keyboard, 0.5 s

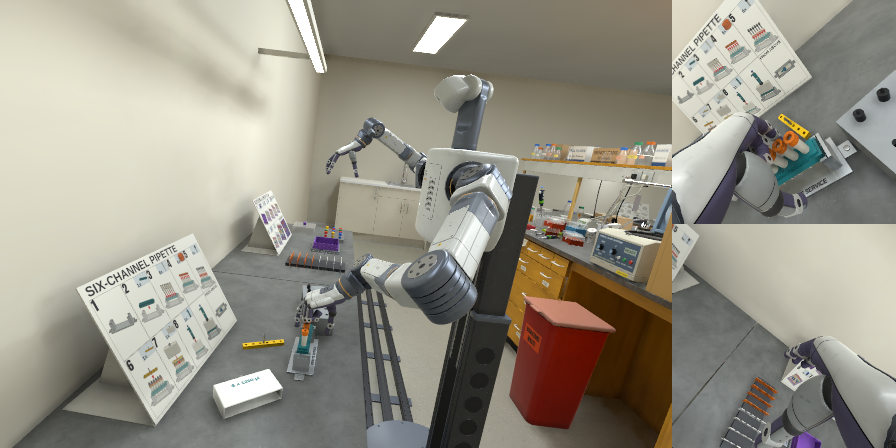R 40 102 1437, 0 100 0, -100 0 -2, 96, tips 15 -12 123, 21 106 124, 4 106 125, -13 107 122, -28 104 102. L -7 484 860, -12 99 0, 99 12 -3, 47, tips 15 -5 124, 15 -89 126, 6 -44 71, -10 -41 66, -22 -39 60. Base. Camera 565, 3 22 98, 99 -12 0

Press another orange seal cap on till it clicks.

L> r21 w3 middle 0 0 2
